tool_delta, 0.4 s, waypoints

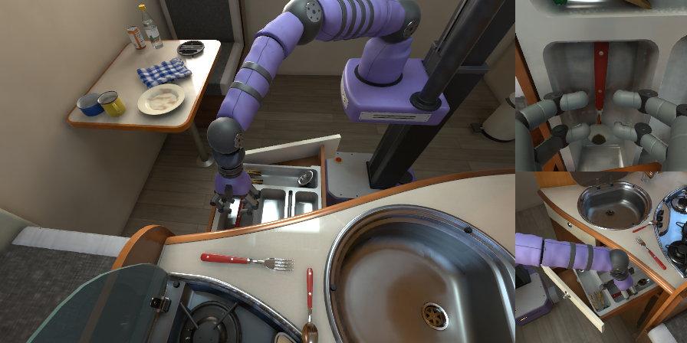R -99 605 292, -2 98 -20, 99 0 -12, 22, tips 18 -19 131, 18 19 131, -18 19 131, -18 -19 130. Camera 1426, -6 82 57, 100 7 0

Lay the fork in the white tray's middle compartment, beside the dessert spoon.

R471511402512480542498t500501500i500498500m500500499r500501500
